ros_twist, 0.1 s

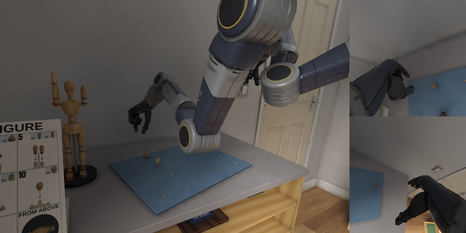R 507 -64 369, 0 0 -100, 100 0 0, 96, tips 15 -12 123, 21 106 124, 4 106 125, -13 107 122, -28 104 102. L 549 400 150, -10 10 -99, -69 -73 0, 14, tips 14 -27 124, 15 -67 125, 6 -44 74, -10 -40 66, -21 -39 59. Base. Camera -250 414 394, 95 -20 -22, -19 -98 4

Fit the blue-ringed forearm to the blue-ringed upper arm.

right_twist: {linear: {x: 0.000, y: 0.000, z: 0.000}, angular: {x: 0.00, y: 0.00, z: 0.00}}
right_gripper: {position: 0.096}
right_thumb: {thumb_x: 0.000, thumb_y: 0.000, thumb_z: 0.000}
right_index: {index_x: 0.000, index_y: 0.000, index_z: 0.000}
right_middle: {middle_x: 0.000, middle_y: 0.000, middle_z: 0.000}
right_ring: {ring_x: 0.000, ring_y: 0.000, ring_z: 0.000}
right_little: {little_x: 0.000, little_y: 0.000, little_z: 0.000}
left_twist: {linear: {x: 0.027, y: -0.070, z: -0.116}, angular: {x: 0.00, y: 0.00, z: 0.00}}
left_gripper: {position: 0.014}
left_thumb: {thumb_x: 0.000, thumb_y: 0.000, thumb_z: 0.000}
left_index: {index_x: 0.000, index_y: 0.000, index_z: 0.000}
left_middle: {middle_x: 0.000, middle_y: 0.000, middle_z: 0.000}
left_ring: {ring_x: 0.000, ring_y: 0.000, ring_z: 0.000}
left_little: {little_x: 0.000, little_y: 0.000, little_z: 0.000}
cmd_vel: {linear: {x: 0.000, y: 0.000}, angular: {z: 0.00}}
